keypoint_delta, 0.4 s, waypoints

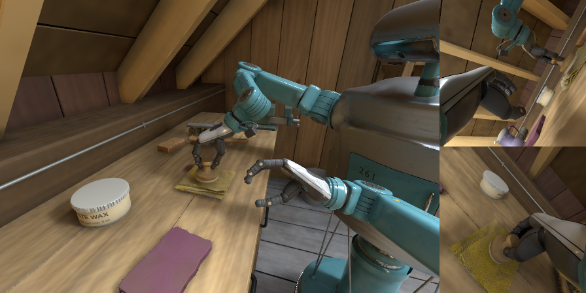R -36 286 530, -10 99 2, -98 -10 14, 19, tips 15 33 124, 21 69 125, 3 66 125. L 76 257 358, -91 40 -9, 41 85 -34, 42, tips 15 -18 125, 21 -75 125, 4 -75 125. Camera 1205, 0 39 92, 100 1 0

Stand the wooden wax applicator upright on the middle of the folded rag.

R500513499487499503515502499t500510497i500494499m501496499 L501500500501503498497496501t500500500i500500500m500499500
